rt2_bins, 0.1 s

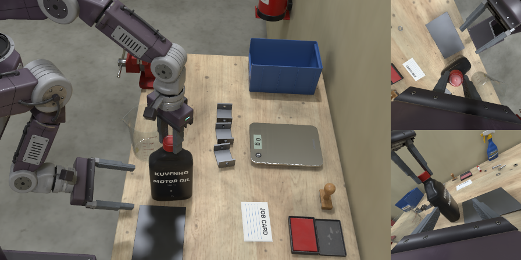R 437 -23 121, 92 18 -34, 9 -96 -28, 95. L 540 51 219, 0 0 -100, -75 66 0, 38. Camera 615 -766 1145, -1 68 -73, 100 5 3

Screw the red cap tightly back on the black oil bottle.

0 131 114 134 139 136 115 35 121 130 130 128 128 113 190
